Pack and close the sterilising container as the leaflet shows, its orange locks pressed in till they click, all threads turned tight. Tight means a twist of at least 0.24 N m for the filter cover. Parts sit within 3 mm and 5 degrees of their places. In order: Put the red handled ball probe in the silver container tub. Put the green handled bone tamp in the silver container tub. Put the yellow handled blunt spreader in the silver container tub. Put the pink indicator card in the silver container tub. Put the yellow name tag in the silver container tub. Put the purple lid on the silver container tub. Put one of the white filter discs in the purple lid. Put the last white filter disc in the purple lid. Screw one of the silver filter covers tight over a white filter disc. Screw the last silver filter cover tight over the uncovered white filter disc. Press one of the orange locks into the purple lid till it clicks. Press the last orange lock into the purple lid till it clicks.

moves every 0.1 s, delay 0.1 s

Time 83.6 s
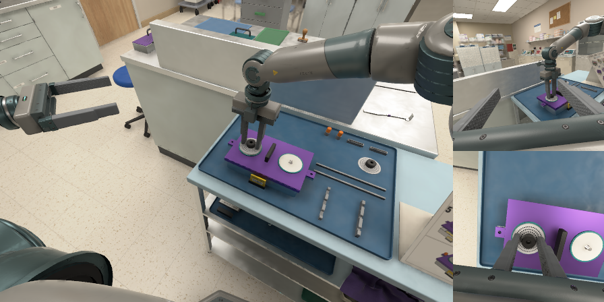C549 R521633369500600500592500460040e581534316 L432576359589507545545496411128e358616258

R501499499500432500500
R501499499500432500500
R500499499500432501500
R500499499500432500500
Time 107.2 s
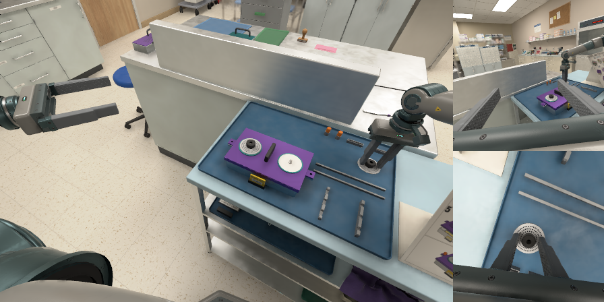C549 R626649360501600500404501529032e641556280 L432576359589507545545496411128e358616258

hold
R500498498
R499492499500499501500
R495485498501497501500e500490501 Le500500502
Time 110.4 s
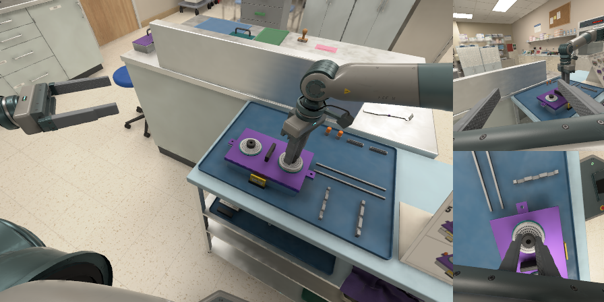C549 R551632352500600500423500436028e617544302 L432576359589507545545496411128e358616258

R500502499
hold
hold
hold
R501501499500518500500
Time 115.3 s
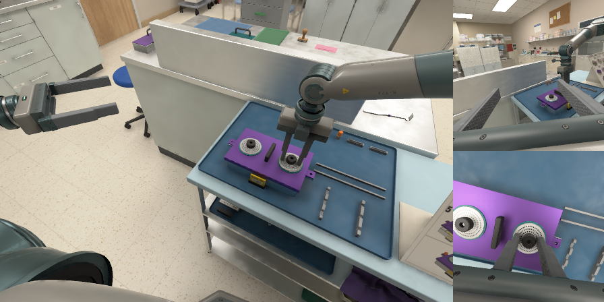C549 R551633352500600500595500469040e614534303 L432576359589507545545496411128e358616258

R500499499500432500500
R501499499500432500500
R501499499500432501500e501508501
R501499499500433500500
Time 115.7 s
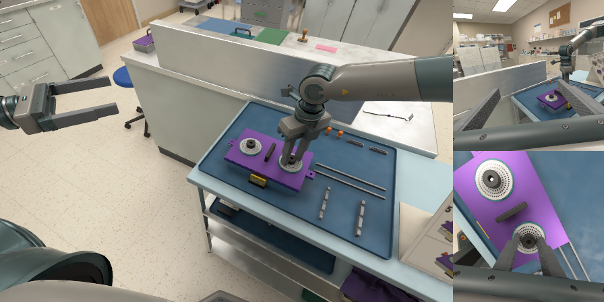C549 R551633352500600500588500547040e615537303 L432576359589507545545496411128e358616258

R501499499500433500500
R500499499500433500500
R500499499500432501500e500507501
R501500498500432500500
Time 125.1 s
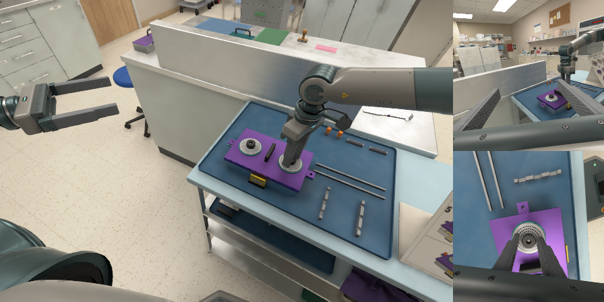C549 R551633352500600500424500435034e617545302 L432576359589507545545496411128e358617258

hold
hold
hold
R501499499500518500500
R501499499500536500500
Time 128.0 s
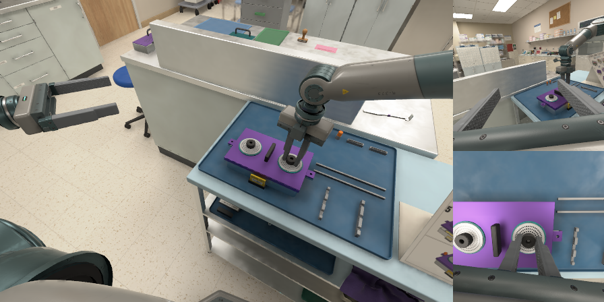C549 R551634352500600500565500424028e613533303 L432576359589507545545496411128e358617259

R501500499500568500500e492489502
R501500499500566500500
R501500499500554500500
R501500499500540500511
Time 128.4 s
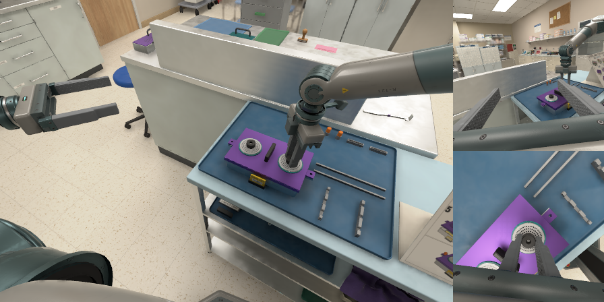C549 R551634352500600500494500400028e611529303 L432576359589507545545496411128e358617259

R501500499500523500500
hold
hold
R500499498500497500500
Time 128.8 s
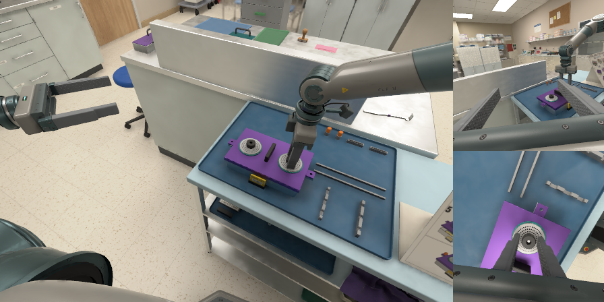C549 R551634352500600500474500403039e611528303 L432576359589507545545496411128e358616258

R500499498500482500500
R500499499500465500500
R501499499500449500500
R501499499500440500500
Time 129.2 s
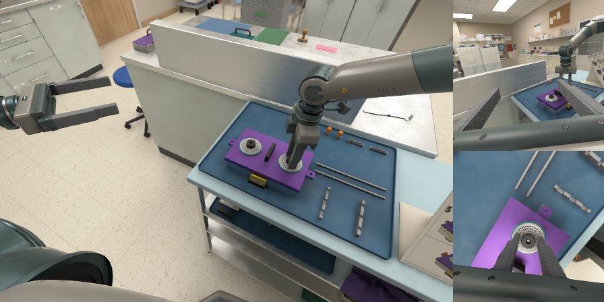C549 R551634352500600500499500400039e611529303 L432576359589507545545496411128e358616258

R501499499500436500500
R501499499500434500500e503508500
R501499499500434500500
R500499498500434501500
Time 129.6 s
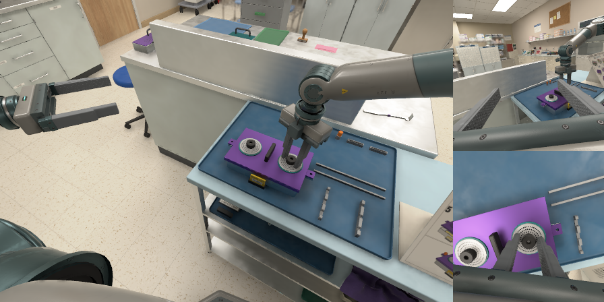C549 R551634352500600500574500433039e613533303 L432576359589507545545496411128e358616258

R500499498500434501500
R501499498500434501500
R501499499501434500500e501508501
R501499499501434500500
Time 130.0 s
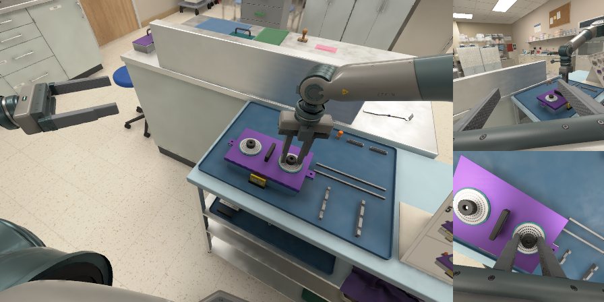C549 R551634352500600500600500505039e614537303 L432576359589507545545496411128e358616258

R500499499500434500500
R500499499500434500500
R501499499500434500500e500506501
R501499499500436501500
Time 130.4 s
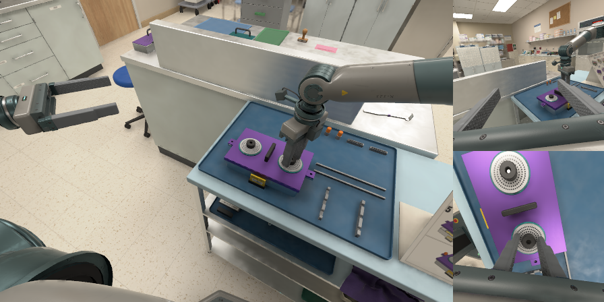C549 R551634352500600500574500567039e615539303 L432576359589507545545496411128e358616258

R501499498500447501500
R500499498500461500500
R500500498500477500500
hold
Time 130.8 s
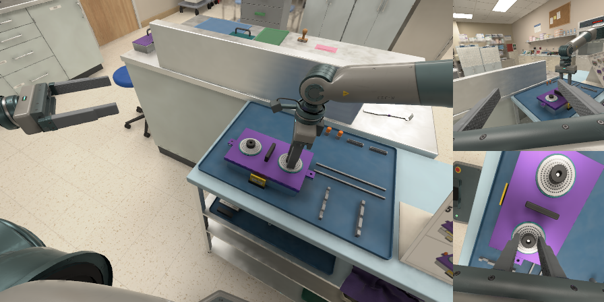C549 R551633352500600500524500597039e616540302 L432576359589507545545496411128e358616258

hold
R501499499500500500460
hold
hold
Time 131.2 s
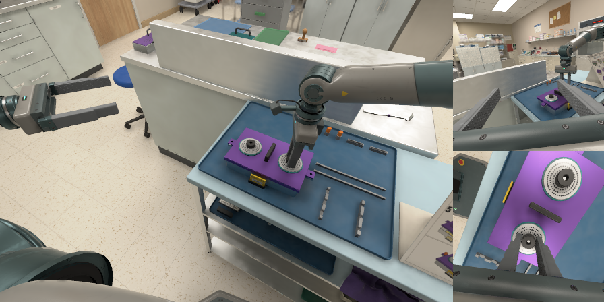C549 R551634352500600500518500598028e616541302 L432576359589507545545496411128e358616258

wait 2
R501499499500503500500
R501499499500508500500
R501499499500522500500
R501499499500537500500
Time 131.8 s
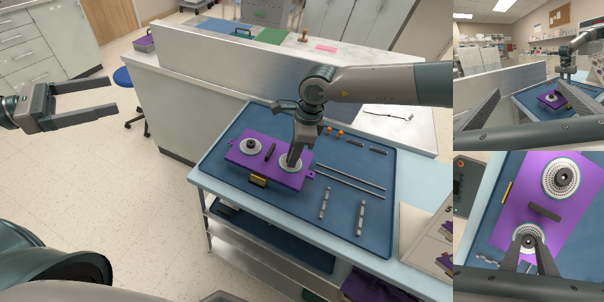C549 R551634352500600500521500598028e616541303 L432576359589507545545496411128e358616258

R501499499500551500500e497494501
R501499499500558500500
R501499499500562500500
R500500498500563500500
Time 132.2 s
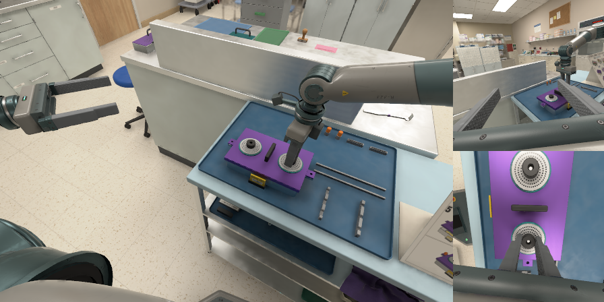C549 R551634352500600500567500574028e615539303 L432576359589507545545496411128e358616258

R500500498500564500500e495493502
R500500498500564500500
R500500498500564500500
R500500498500564500500
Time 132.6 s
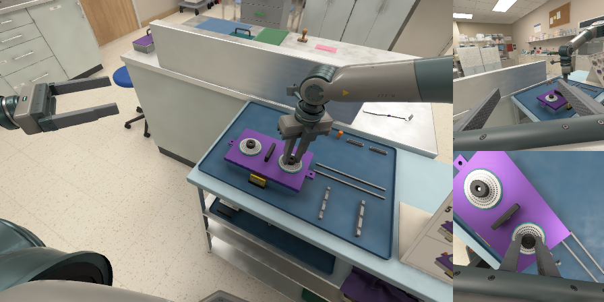C549 R551634352499600500600501499028e614536303 L432576359589507545545496411128e358617258

R500500498500564499500
R500500499500564500500e494492502
R500501499500564500500
R500501499500562500500
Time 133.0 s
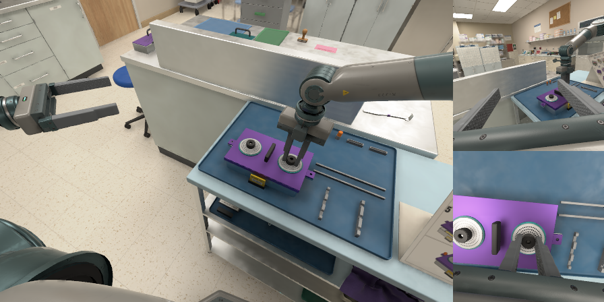C549 R551634352500600500578501438028e614534303 L432576359589507545545496411128e358617258

R500501499500552500500
R500501499500540500500
R501500499500524500500
hold
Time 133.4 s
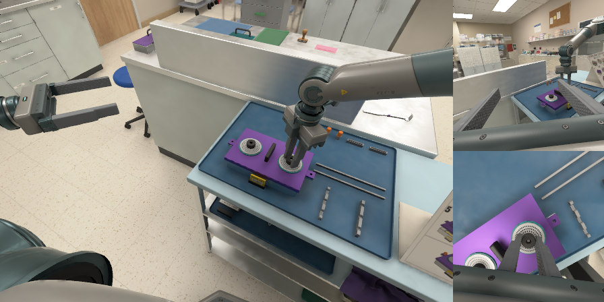C549 R551634352500600500527500404030e612532303 L432576359589507545545496411128e358617259

hold
R501500499
hold
R501500499500500500511
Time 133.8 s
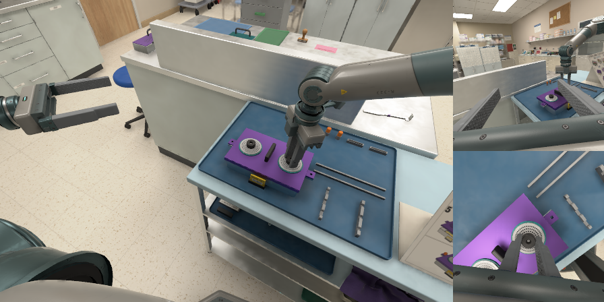C549 R551634352500600500518500402028e612532303 L432576359589507545545496411128e358617258

hold
hold
hold
R500497499
R500491499
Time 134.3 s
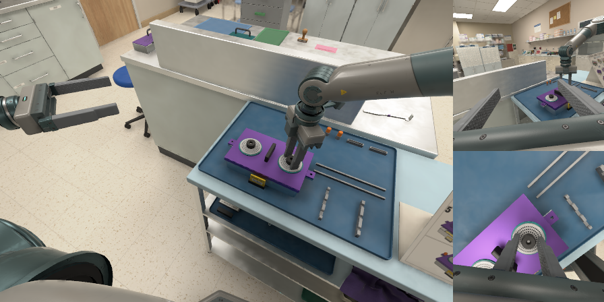C549 R551635352500600500518500402039e612532303 L432576359589507545545496411128e358617258

R501483500
R505477502501499500500
R510477507502496499500
R519482516504491498500
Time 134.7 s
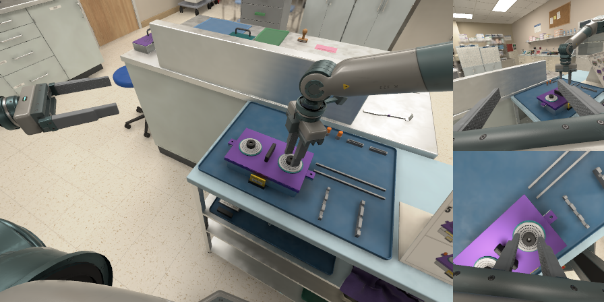C549 R551630352500600500518500402039e612529302 L432576359589507545545496411128e358617258

R527489525506486496500e504495496
R534495532507483495500e505499496
R538499536508481494497
R540502536508481493500
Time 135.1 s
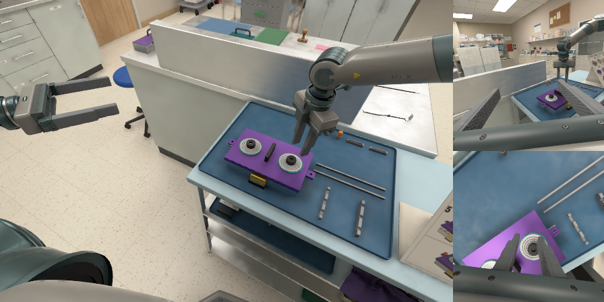C549 R559626360504600506532505405039e614527301 L432576359589507545545496411128e358617258

R540504537509481492500
R540505537509481491500
R540506537508481491500
R540507537507481490500
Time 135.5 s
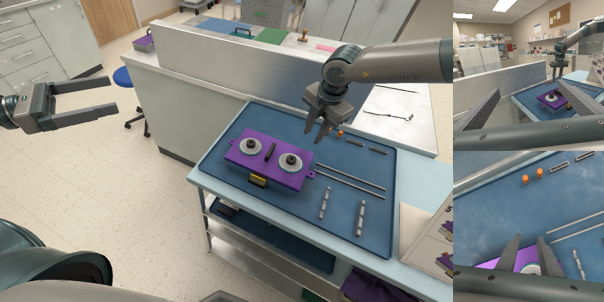C549 R573627373510598517553509416036e616529300 L432575359589507545545496411128e358616259

R540507537507481490497
R539508536507481490500e500512503
R539509536507481489500e498511504
R538509535506482489500e497514505
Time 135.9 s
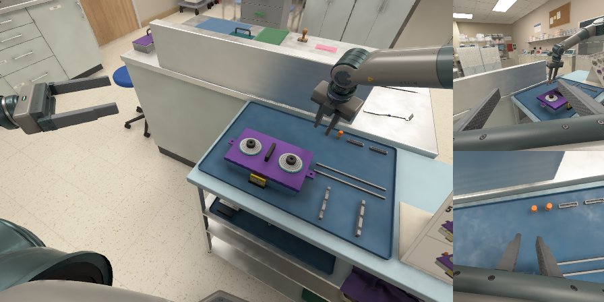C549 R588630387516595528574507433033e617534300 L432576359589507545546496411128e358616258

R535510533506484489500e497516505
R528510526505487491500
R520508518504491494500
R511505509502495497500
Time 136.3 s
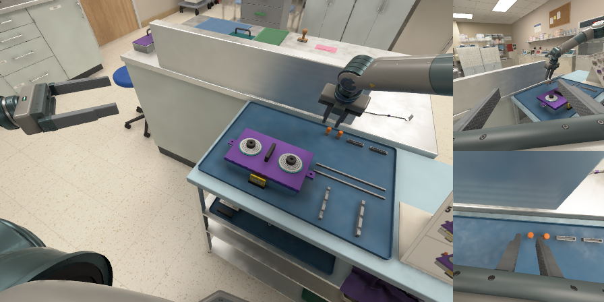C549 R598633398521591536584502446033e617538301 L432576359589507545546496411128e358617258

hold
R502499500
hold
hold
R501504499
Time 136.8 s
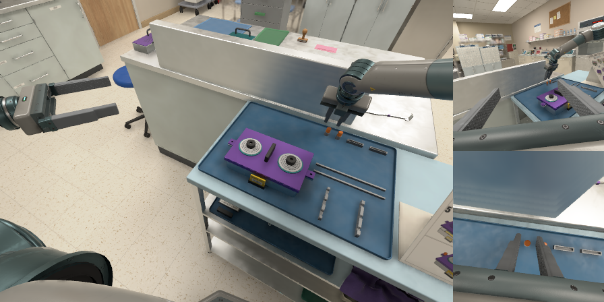C549 R601635400522590538587500450033e617540302 L432576359589507545545496411128e358617258

R500509499500500500495
R500515499
R500517499
R500516498
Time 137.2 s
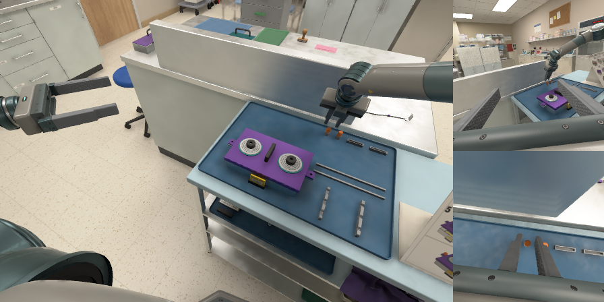C549 R601638400522590538587500450028e616542302 L432576359589507545545496411128e358617258

R501511499
hold
R501502498
hold
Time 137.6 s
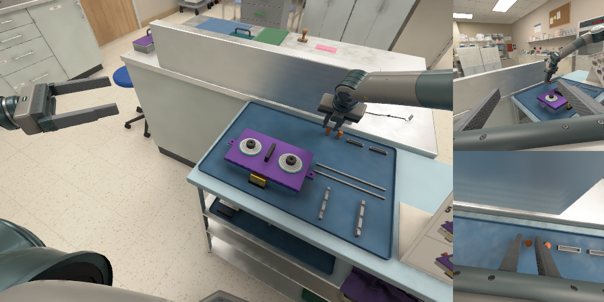C549 R601642400522590538587500450028e616545303 L432576359589507545545496411128e358617258

R501499498501500500471
R501499499
hold
R500499499500500500500
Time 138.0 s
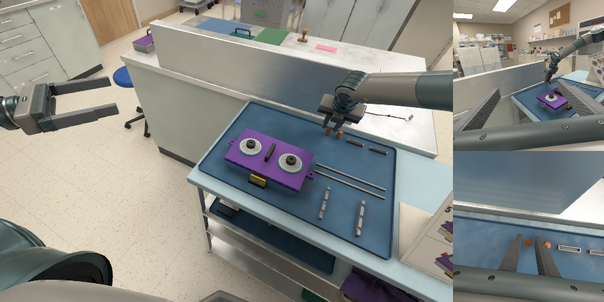C549 R601642400522589539587500450028e616545303 L432576359589507545545496411128e358617258

hold
hold
R500498498
R501493498
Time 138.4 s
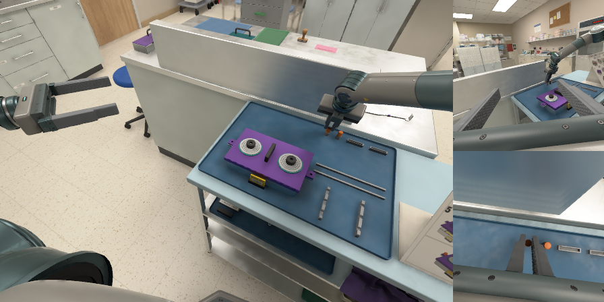C549 R601642400522589539587500450014e616545303 L432576359589507545545496411128e358617258

R501486498
R500479498
R498475495
R492473485
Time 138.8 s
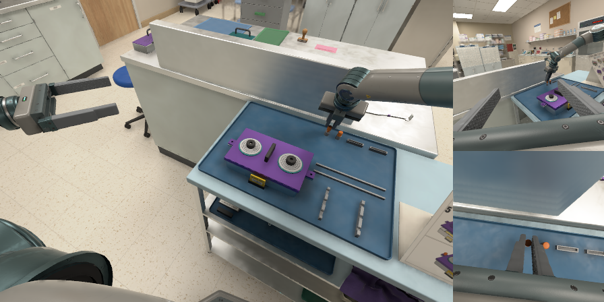C549 R601639400522589539587500450014e617543302 L432576359589507545545496411128e358617258

R485473473e507471490
R478476460e509468487
R473480451
R470486445499501500500
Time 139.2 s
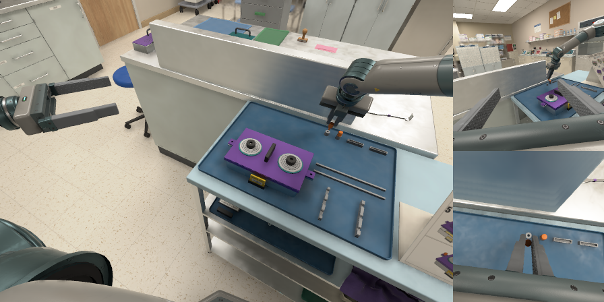C549 R597630393522589540587501450014e619534298 L432576359589507545545496411128e358617258

R468490443
R468494443
R467495443e502484493
R467497442e499486496
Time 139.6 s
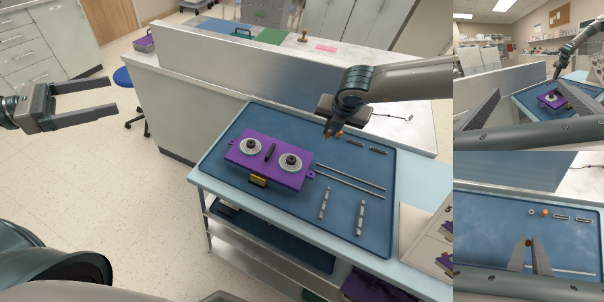C549 R586626375522589539587500450014e623526294 L432576359589507545545496411128e358617258

R468498443e495488499
R468501444e494493502
R471502449e493497504
R477504459e492500506
